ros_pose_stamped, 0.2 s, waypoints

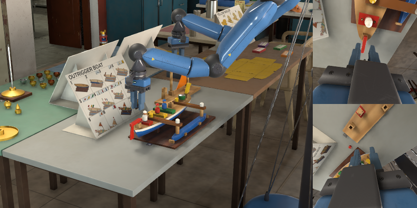R 599 26 221, 2 -1 -100, -58 -81 0, 26. L 507 539 166, 0 3 -100, -100 0 0, 24. Base. Camera -560 2189 901, 48 -81 -35, -86 -51 0
right_pose: {position: {x: 0.5989, y: 0.0261, z: 0.2214}, orientation: {x: 0.952, y: -0.306, z: 0.008, w: 0.001}}
right_gripper: {position: 0.0262}
left_pose: {position: {x: 0.5068, y: 0.5390, z: 0.1663}, orientation: {x: -0.706, y: 0.708, z: 0.011, w: 0.009}}
left_gripper: {position: 0.0239}
base: {forward: 0.0000, left: 0.0000, turn_left: 0.000}

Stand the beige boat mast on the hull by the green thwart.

right_pose: {position: {x: 0.6145, y: 0.0141, z: 0.2279}, orientation: {x: 0.972, y: -0.235, z: 0.005, w: 0.001}}
base: {forward: 0.0000, left: -0.0001, turn_left: 0.000}
